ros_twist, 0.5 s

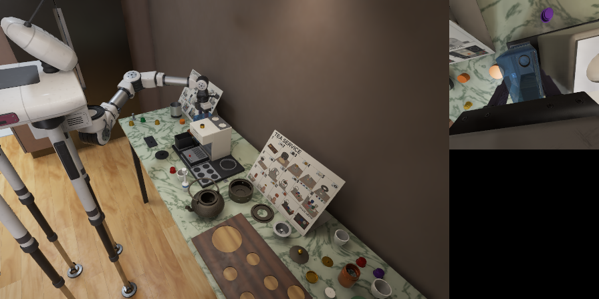R 817 33 172, 1 -2 -100, -1 -100 2, 58. Base. Camera 194 -1096 964, 45 64 -62, 84 -54 4

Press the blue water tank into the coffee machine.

twist: {linear: {x: -0.002, y: -0.009, z: 0.001}, angular: {x: 0.00, y: 0.00, z: 0.00}}
gripper: {position: 0.046}
cmd_vel: {linear: {x: 0.000, y: 0.000}, angular: {z: 0.000}}
